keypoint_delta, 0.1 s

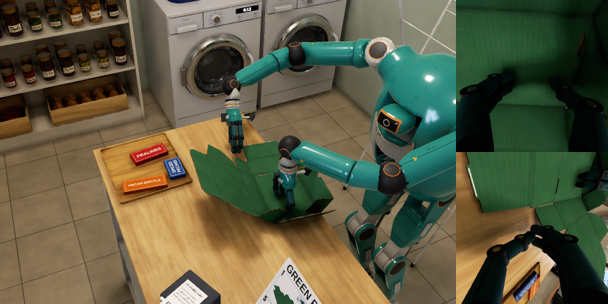R 31 1153 1355, 7 69 -72, 29 -70 -65, 0, tips 0 -3 144, 12 6 146, -12 6 146. L 189 1175 1116, 0 100 1, 26 1 -97, 61, tips 0 39 145, 12 -38 146, -12 -40 146. Base. Camera 2044, 0 65 76, 100 0 0

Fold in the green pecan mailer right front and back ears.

R478511477488498497489499497t500500500i500500500m500500500 L500509500502499494500501503t500500501i500497501m500498500 B500500500
